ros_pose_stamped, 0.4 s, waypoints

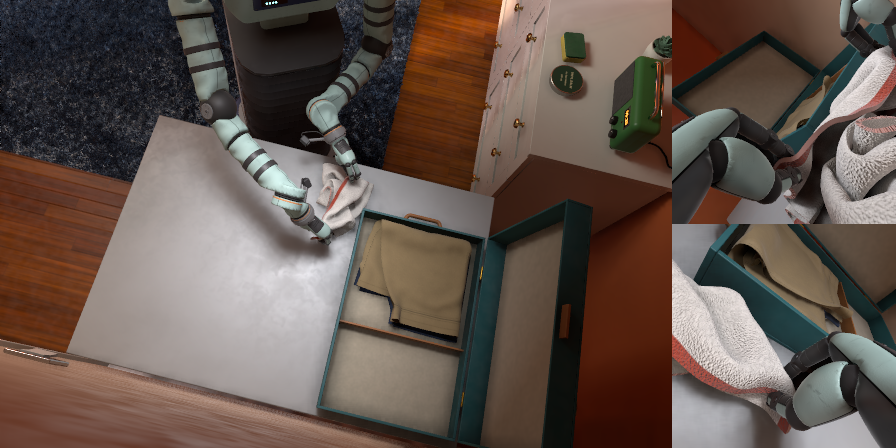R 627 -44 44, 0 0 -100, 77 64 0, 0, tips 14 38 101, 18 49 105, 4 46 104. L 483 85 63, 52 18 -84, -79 -28 -55, 0, tips 13 -38 102, 18 -47 105, 3 -44 103. Base. Camera 1045 -209 1495, -29 14 -95, 26 96 7
right_pose: {position: {x: 0.6273, y: -0.0443, z: 0.0441}, orientation: {x: 0.425, y: 0.905, z: 0.000, w: 0.002}}
right_gripper: {position: 0.0000}
right_thumb: {thumb_x: 0.0135, thumb_y: 0.0376, thumb_z: 0.1014}
right_index: {index_x: 0.0177, index_y: 0.0493, index_z: 0.1050}
right_middle: {middle_x: 0.0039, middle_y: 0.0458, middle_z: 0.1039}
left_pose: {position: {x: 0.4832, y: 0.0848, z: 0.0627}, orientation: {x: -0.784, y: 0.551, z: -0.166, w: 0.234}}
left_gripper: {position: 0.0000}
left_thumb: {thumb_x: 0.0134, thumb_y: -0.0375, thumb_z: 0.1023}
left_index: {index_x: 0.0183, index_y: -0.0472, index_z: 0.1055}
left_middle: {middle_x: 0.0033, middle_y: -0.0440, middle_z: 0.1034}
base: {forward: 0.0000, left: 0.0000, turn_left: 0.000}

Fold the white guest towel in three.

right_pose: {position: {x: 0.6226, y: -0.0526, z: 0.0812}, orientation: {x: 0.428, y: 0.904, z: 0.002, w: 0.000}}
right_thumb: {thumb_x: 0.0166, thumb_y: 0.0596, thumb_z: 0.0893}
right_index: {index_x: 0.0165, index_y: 0.0284, index_z: 0.0949}
right_middle: {middle_x: 0.0044, middle_y: 0.0398, middle_z: 0.1010}
left_pose: {position: {x: 0.4823, y: 0.0809, z: 0.0907}, orientation: {x: -0.787, y: 0.554, z: -0.157, w: 0.223}}
left_thumb: {thumb_x: 0.0167, thumb_y: -0.0621, thumb_z: 0.0883}
left_index: {index_x: 0.0163, index_y: -0.0257, index_z: 0.0949}
left_middle: {middle_x: 0.0034, middle_y: -0.0388, middle_z: 0.1009}
base: {forward: 0.0001, left: -0.0003, turn_left: 0.001}
